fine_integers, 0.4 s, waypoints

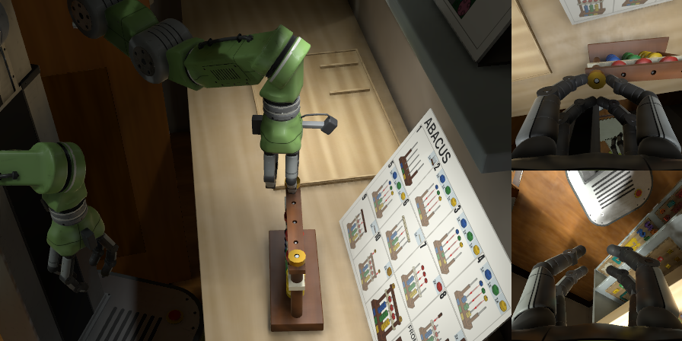R 168 -185 42, 0 0 -100, 46 89 0, 30, tips 18 -23 146, 18 23 147, -18 23 147, -18 -23 147. L 482 3 175, 0 0 -100, 18 -98 0, 23, tips 19 19 147, 18 -20 147, -18 -6 143, -18 7 143. Base. Camera 721 -855 982, -24 71 -66, 96 29 -4
16822,-18543,4218,7372,30535,0,2960,1843,-2286,14635,1842,2275,14668,-1842,2275,14668,-1842,-2276,14670,48220,259,17475,-31269,-2857,29,2314,1871,1931,14651,1842,-1982,14729,-1842,-644,14307,-1842,707,14282,0,0,0

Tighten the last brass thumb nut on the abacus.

16803,-18568,4219,7372,30535,5,3007,1843,-2344,14669,1842,2339,14692,-1842,2339,14692,-1842,-2338,14694,48399,-294,17784,-30348,-8053,43,3042,1875,2437,14652,1842,-2392,14648,-1842,-1227,14357,-1842,1354,14333,-4,0,0
